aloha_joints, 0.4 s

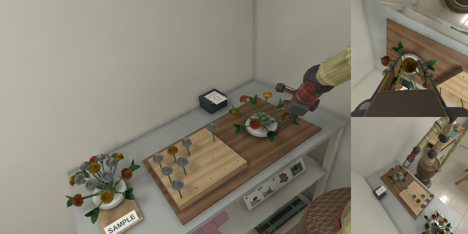R joints -1 -28 34 129 -17 15 155, 449 -14 159, 50 -7 -86, -56 73 -38, 44. Torso joints 118. Base. Camera -161 455 761, 81 -5 -59, -21 -96 -20
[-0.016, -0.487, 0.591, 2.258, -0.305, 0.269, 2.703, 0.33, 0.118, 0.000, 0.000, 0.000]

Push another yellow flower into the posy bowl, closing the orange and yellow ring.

[-0.023, -0.476, 0.618, 2.236, -0.337, 0.253, 2.740, 0.26, 0.118, 0.000, 0.000, 0.000]
